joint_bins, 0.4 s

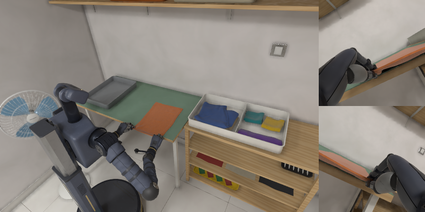R joints -4 58 -42 118 -83 -37 132, 479 -204 780, 77 32 -56, 57 7 82, 0, tips 15 38 125, 18 50 125, 4 49 127, -13 47 122, -27 49 110. L joints 2 25 -61 117 -75 -60 92, 450 37 780, 82 -13 -56, -57 -7 -82, 0, tips 15 -43 126, 25 -53 126, 3 -50 127, -13 -47 122, -28 -49 110. Torso joints 597. Base. Camera -283 -960 1880, 59 54 -60, 62 -78 -9

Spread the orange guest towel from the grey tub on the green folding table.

125 129 128 129 125 126 129 1 128 128 128 128 128 128 128 128 128 128 128 128 128 128 128 126 129 127 128 124 127 131 0 128 128 128 128 128 128 128 128 128 128 128 128 128 128 128 128 128 128 128
